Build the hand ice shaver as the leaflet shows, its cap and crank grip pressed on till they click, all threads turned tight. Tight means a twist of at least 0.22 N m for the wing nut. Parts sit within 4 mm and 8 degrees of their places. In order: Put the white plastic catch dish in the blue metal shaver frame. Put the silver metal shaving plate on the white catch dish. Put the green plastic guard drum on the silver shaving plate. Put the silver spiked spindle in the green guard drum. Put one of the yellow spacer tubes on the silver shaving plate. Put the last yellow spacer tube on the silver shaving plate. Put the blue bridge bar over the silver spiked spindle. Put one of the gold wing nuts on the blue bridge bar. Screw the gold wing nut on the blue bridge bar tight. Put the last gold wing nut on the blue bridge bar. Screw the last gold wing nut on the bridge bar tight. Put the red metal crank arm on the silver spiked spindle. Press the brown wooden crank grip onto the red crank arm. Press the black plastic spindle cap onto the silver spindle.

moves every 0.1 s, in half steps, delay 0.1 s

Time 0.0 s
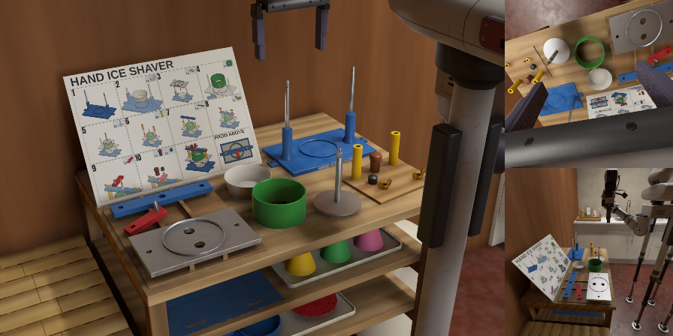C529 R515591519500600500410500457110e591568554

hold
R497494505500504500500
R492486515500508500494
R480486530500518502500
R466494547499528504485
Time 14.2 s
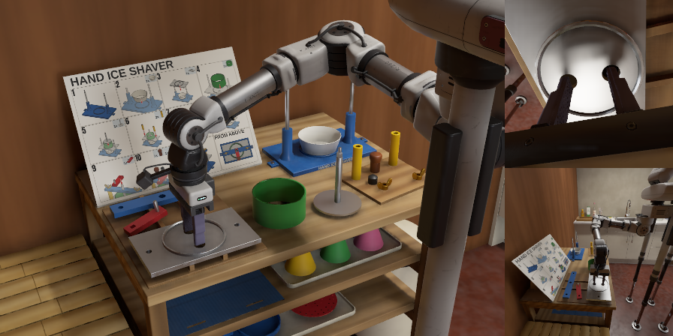C529 R467680508500600500453499588044e542599553

R500514500
hold
hold
hold
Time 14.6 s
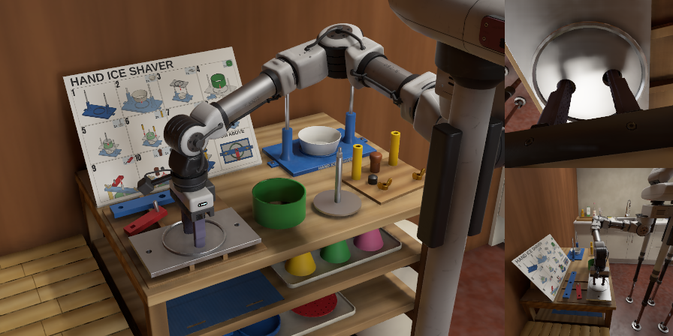C529 R467683508500600500453499588044e541601553

R500500500500500500460
R500500500500500500460
R500500500500500500460
hold
R500500500500500500468
hold
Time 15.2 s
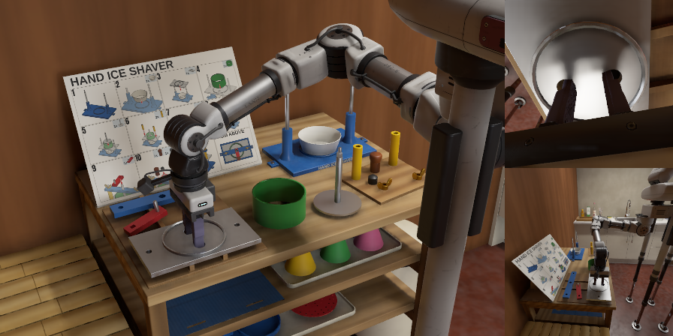C529 R467683508499600500453499588032e542601553

R500492500
R500480500
R503452505
R509420513
R526394529
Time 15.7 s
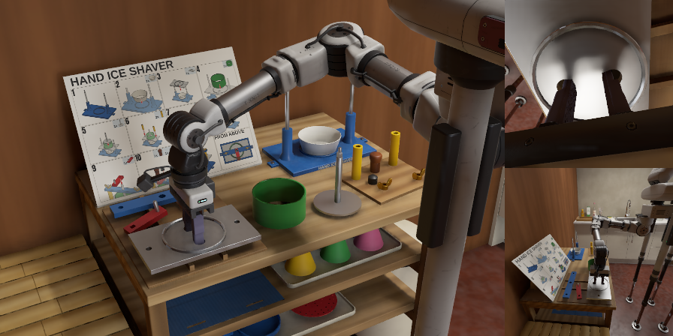C529 R467679508500600500453500588032e542599553

R542388547
R556394565
R566404576
R571414583
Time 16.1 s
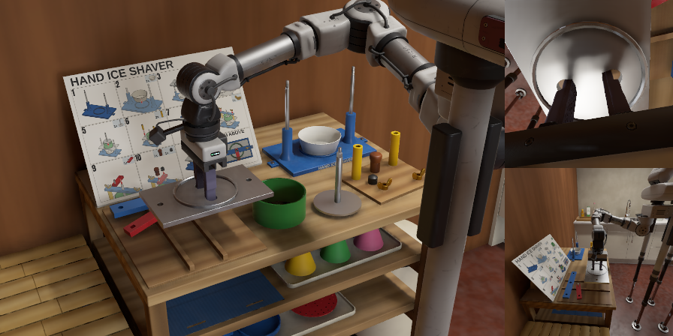C529 R475658517499600500453499588032e556587556

R574422588e605480517
R577428591e602512520
R580434593e601518516
R579438597500502500500e598504505
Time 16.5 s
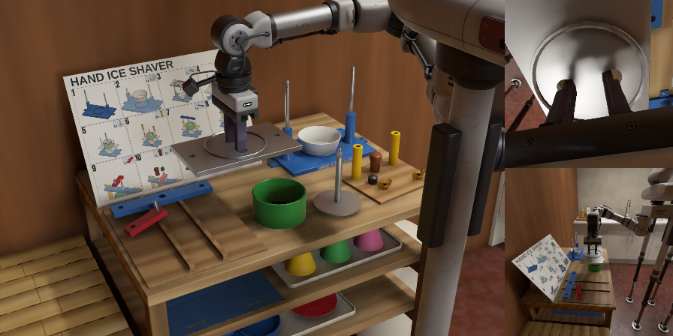C529 R491642535499600501453499588032e577584560

R579442597e594492496
R579446599e586494492
R580452602e579494488
R580458604e574486483
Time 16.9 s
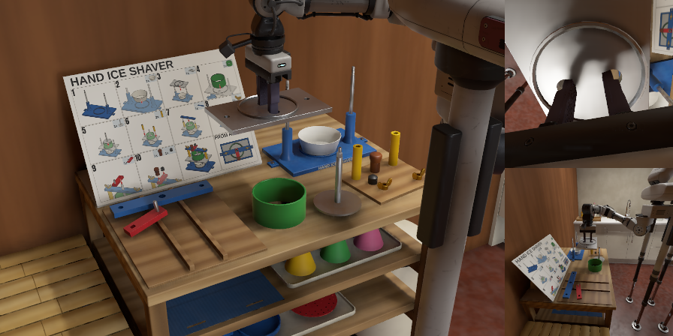C529 R507631555499600501453499588032e597584560

R578462605e564486481
R577466609e553494484
R574472610e540502489
R571482614e528508494
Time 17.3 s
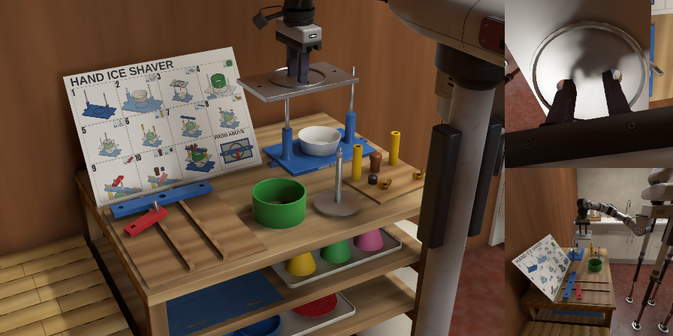C529 R523624577499600501453499588032e610583557

R565494616e515514499
R551510611500500500500e499516506
R533526601
R514532577
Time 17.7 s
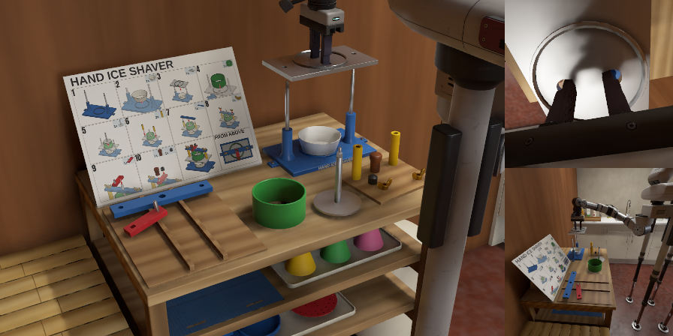C529 R537623601499600500453499588032e613586557

R501530548
R495518521
hold
R496496501
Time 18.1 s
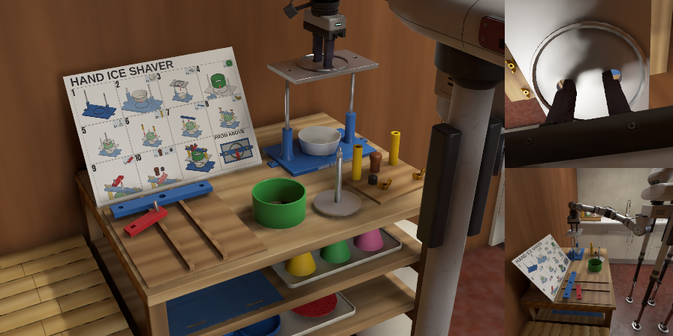C529 R539629612499600501453499588032e610589559

hold
hold
R500494498
hold
R501492496
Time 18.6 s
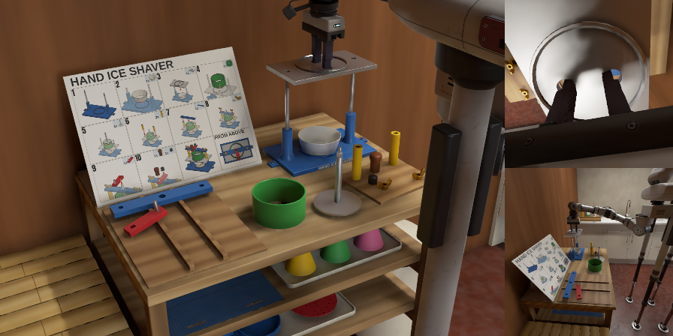C529 R538630613499600501453499588032e609590559

hold
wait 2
R500496500
R500498500
R500502500
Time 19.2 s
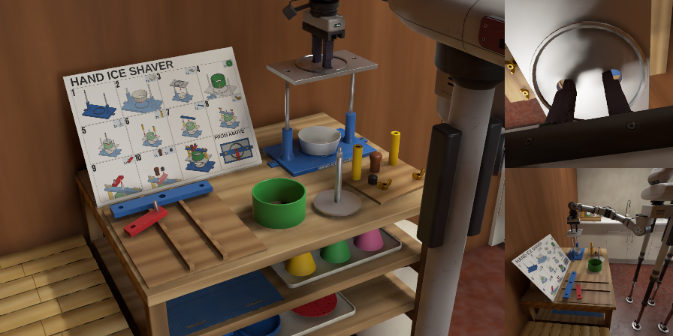C529 R538630612499600501453499588032e610590559

R500504498
R500504498
R502504500
R500504500
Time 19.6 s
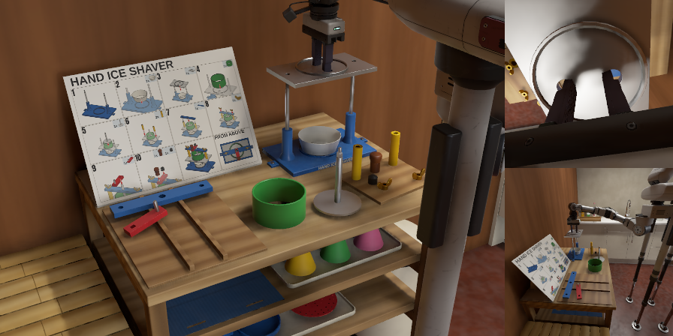C529 R538632612499600501453499588032e610590559

R500504500
R500504498
R500502498
R500500498
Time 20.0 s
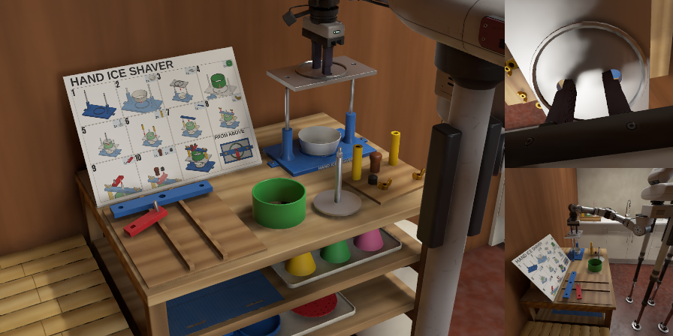C529 R538634612499600501453499588032e610592560

hold
hold
hold
R500506500
R500522500
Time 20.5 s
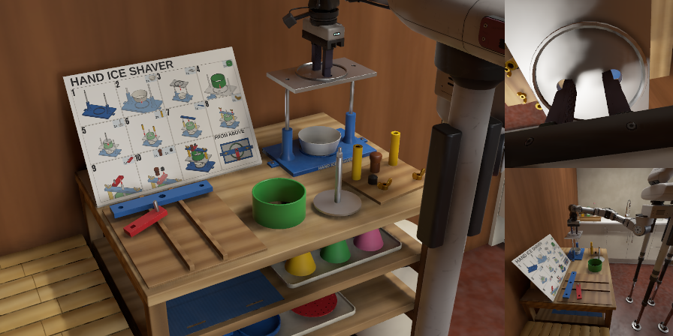C529 R538635612499600501453499588032e611592560

R500542500
R500554498
R500560498
R500562500
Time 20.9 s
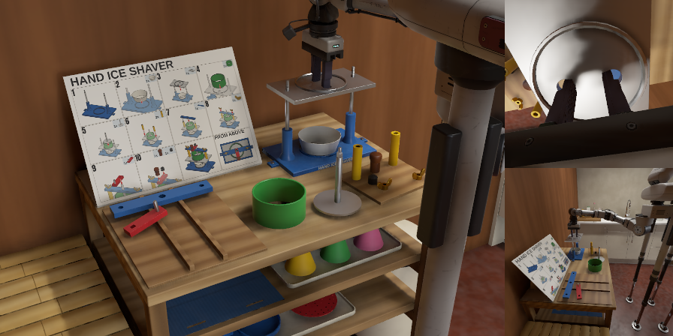C529 R538643612499600501453499588032e612596560

R500560500
R500558498
R500548498
R500536500
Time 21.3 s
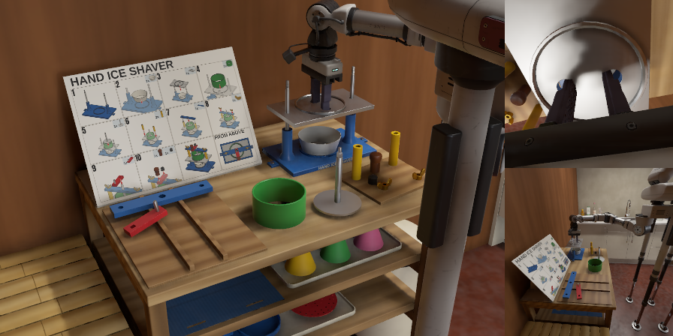C529 R538658612499600501453499588032e613603561

R500520500
R500516498500500500512
hold
hold
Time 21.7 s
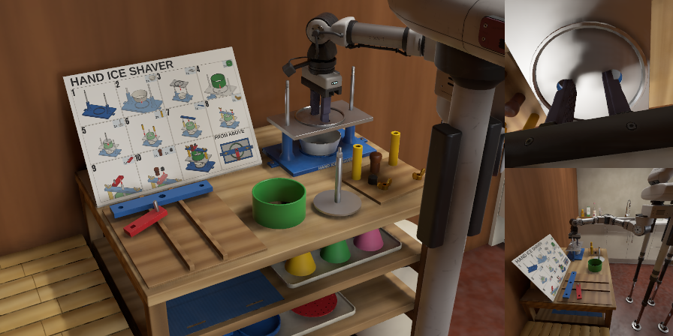C529 R538664612499600501453499588032e613606561

hold
R500502500
hold
hold
hold
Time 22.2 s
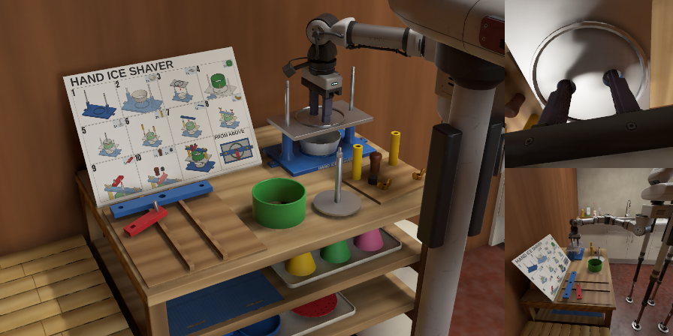C529 R538665612499600501453499588044e613606561

hold
hold
R500500502
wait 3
R500486500
R500468500500502500497
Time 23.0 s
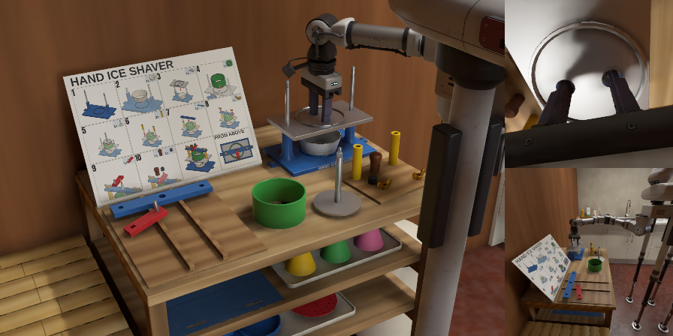C529 R538665612499600501453499588044e613607561

R500442500
R501422494
R495422476
R489440450
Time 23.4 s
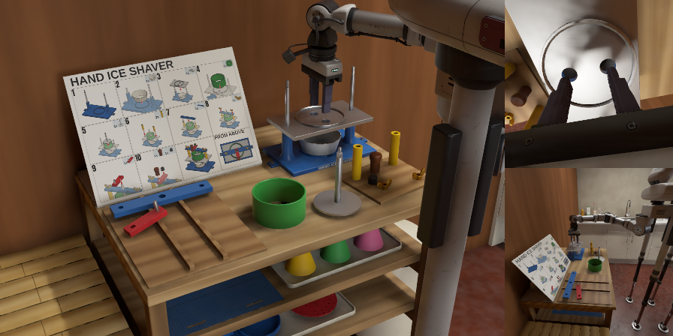C529 R538654612499600501454499589044e613601561

R479466417
R471488390500500500495
R468508377
R467522373
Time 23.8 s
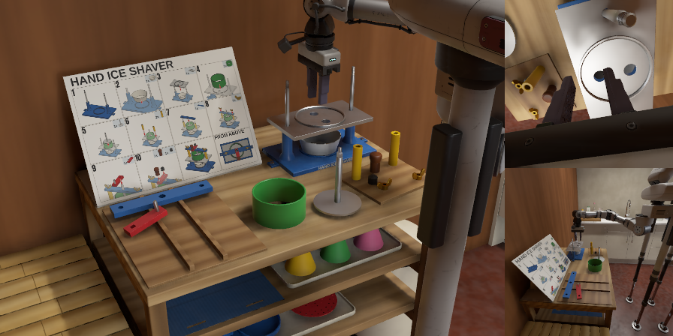C529 R534645596499600501454498589036e616595559

R467530373
R467534373498500500494
R467538373
R466540375
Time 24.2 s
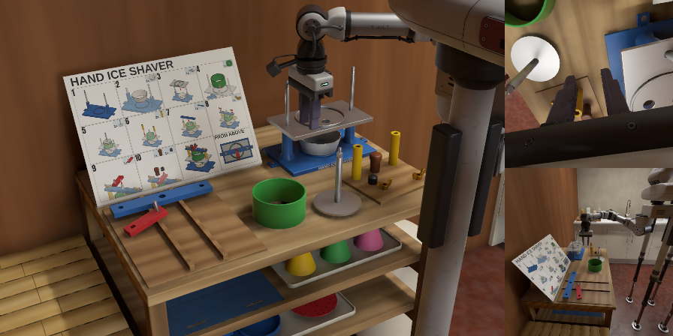C529 R527651569499600501454499589030e617595558

R466542375e461512515
R468540377e449512516
R469534388e440512517
R474526401
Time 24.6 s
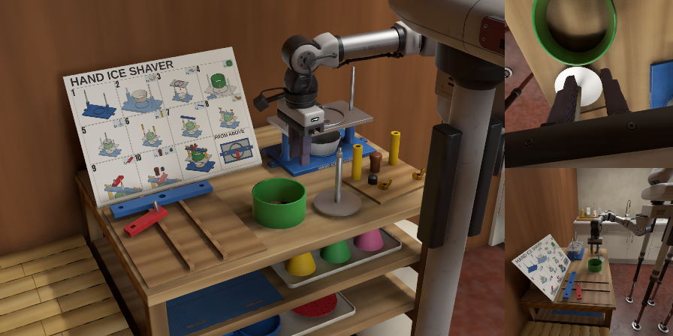C529 R521660543500600501454499589030e609597561

R482516428
R488508456
R494504480
hold
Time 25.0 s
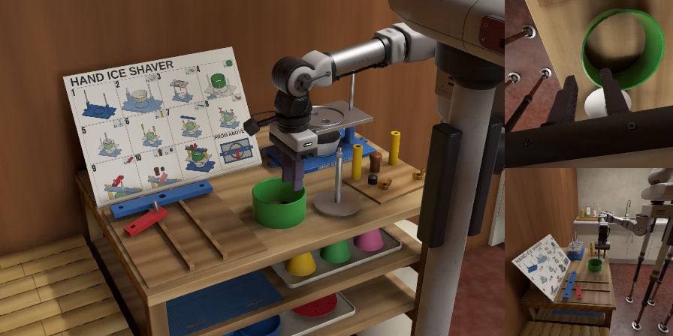C529 R517664528500600500454499589030e599598563

hold
hold
R500508500
R502520499
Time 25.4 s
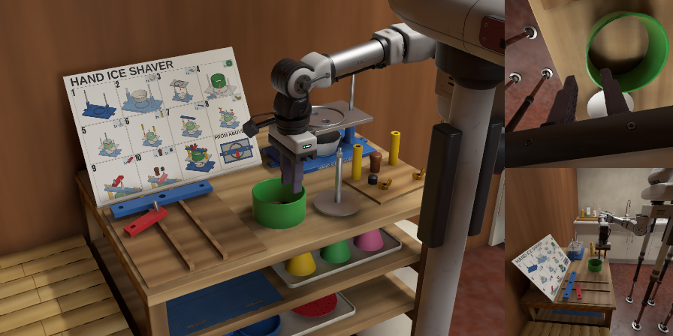C529 R517664527500600500454500589030e598598563

R502536499
R502546499
R502550499
R502546499
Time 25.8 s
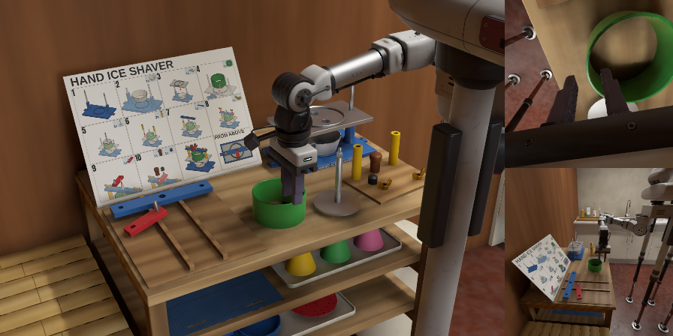C529 R517672526500600500454500589030e598601564

R500536500
R500526500
R500514500
hold
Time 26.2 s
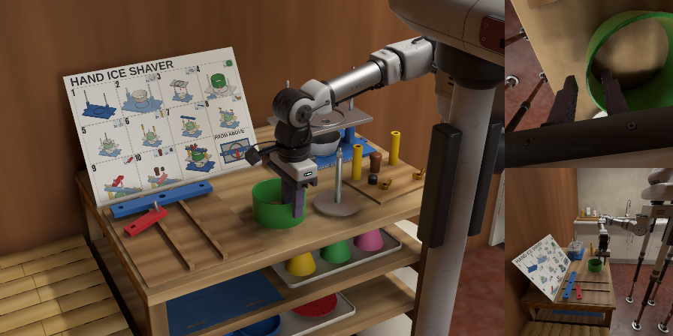C529 R517679526500600500454500589030e597605565

hold
R500500500500498500470
hold
hold
hold
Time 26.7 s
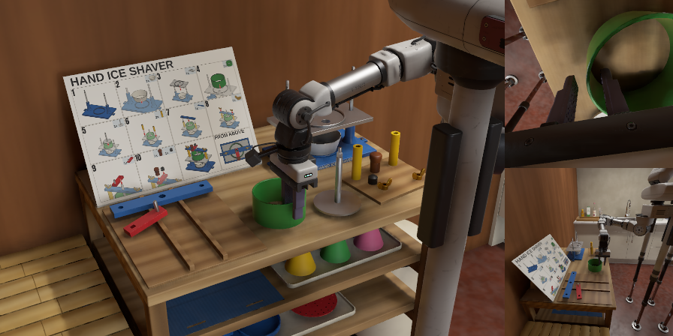C529 R517679526500600500453500588030e597605565

hold
hold
hold
hold
R500486502
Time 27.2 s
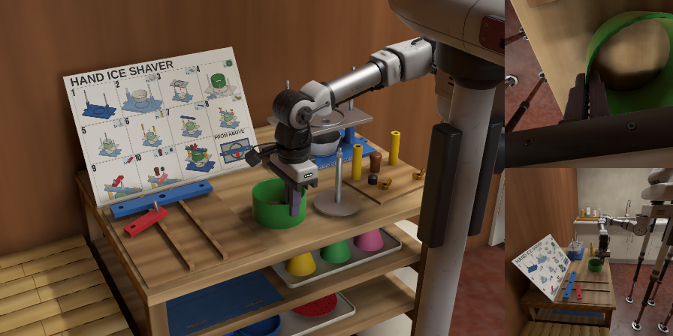C529 R517679526500600500453500588004e597605565

R497470505
R496444516
R495422530
R502402544
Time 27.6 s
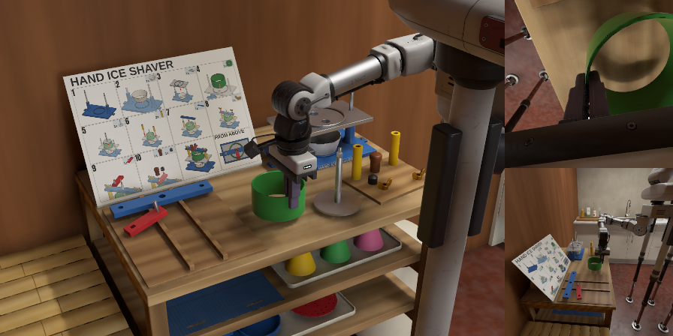C529 R517673528500600500453500588004e598602564

R513392557500502500500e543462486
R532396565e556468481
R546408573
R563424581
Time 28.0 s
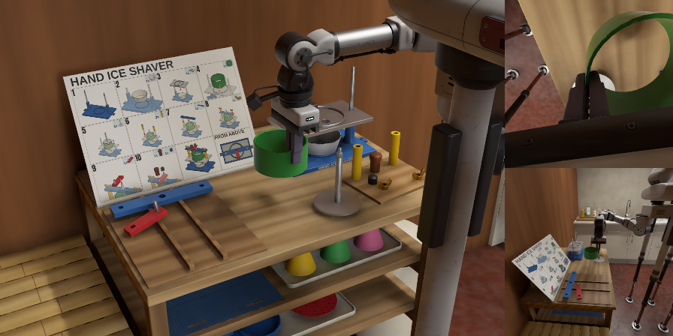C529 R519652539499600500454500589004e607594561

R574442586
R581464591
R581482598
R576502605
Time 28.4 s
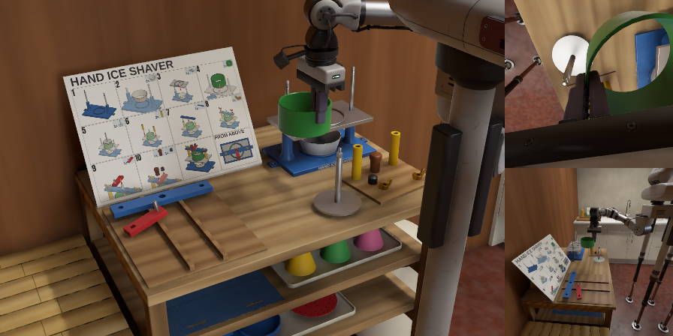C529 R534639556499600500454500589004e624592555

R562516610
R542530615
R521540616
R499542605
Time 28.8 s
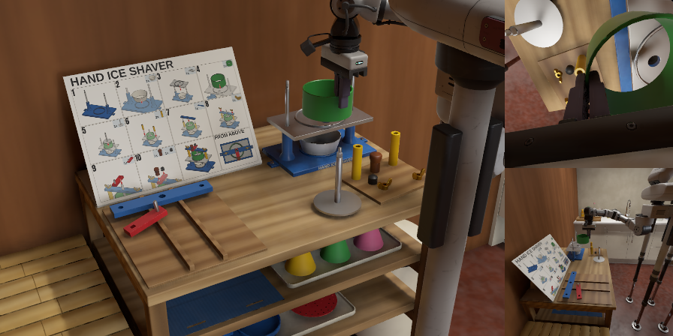C529 R547641579499600499454500589004e632597552

R483538586
R479528561
R482518539
R488508518
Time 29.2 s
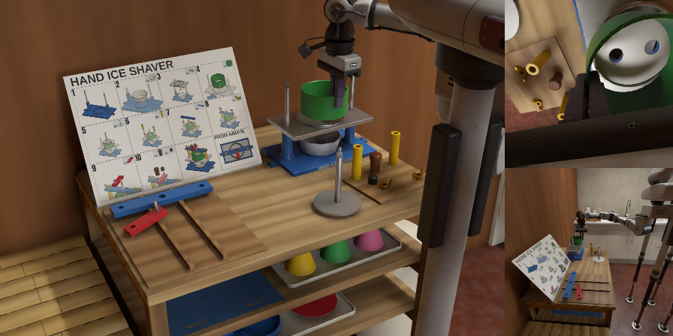C529 R546649598499600500454500589004e625601556

R493502504500500500500
hold
hold
hold
